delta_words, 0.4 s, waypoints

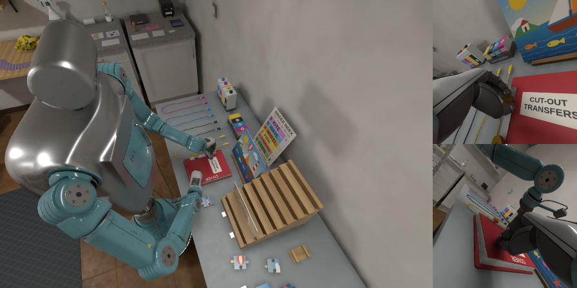R -84 984 512, 7 86 51, 12 -51 85, 0, tips 15 48 122, 24 52 126, 7 52 126. L -27 976 662, 1 100 0, -46 0 -89, 19, tips 16 -32 123, 24 -65 125, 6 -65 125. Base. Camera 1020, 1 80 59, 100 -1 0

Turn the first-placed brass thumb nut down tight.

R down 8 near 2 tipnear 1t501499500i499496498m499496498 L right 1 cw 27 close 16t501487496i499507499m500508497 B500500500
